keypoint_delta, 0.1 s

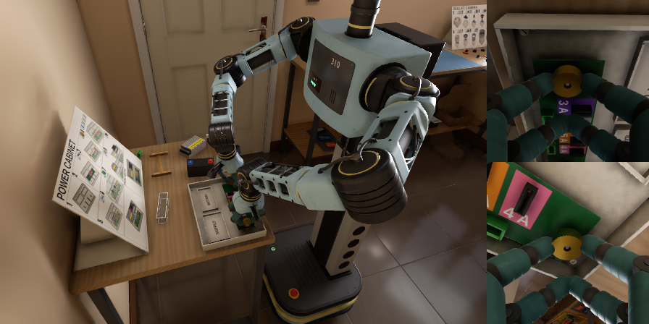R -17 693 745, 15 97 20, -78 0 63, 17, tips 18 -17 130, 19 16 131, -19 6 126, -19 -4 126. L 20 693 582, -8 97 23, -95 0 -31, 17, tips 19 16 130, 19 -17 131, -19 -5 126, -19 5 126. Base. Camera 733, 1 64 77, 100 -2 0

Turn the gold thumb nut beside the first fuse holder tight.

R499499500489501508512501489t501529485i498458470m500472479r500527480 L500500500513499505486499496t499470483i501544468m500529478r500471478 B500500500
